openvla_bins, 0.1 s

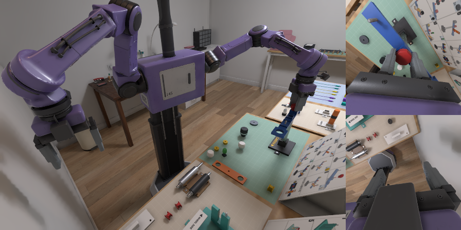R -243 100 422, 10 84 53, -86 34 -38, 94. L 575 -42 759, 12 83 55, -8 56 -83, 36. Base. Camera 682, -10 -84 -53

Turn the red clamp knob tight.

128 128 128 128 128 128 255 128 128 128 133 161 151 0 128 128 128
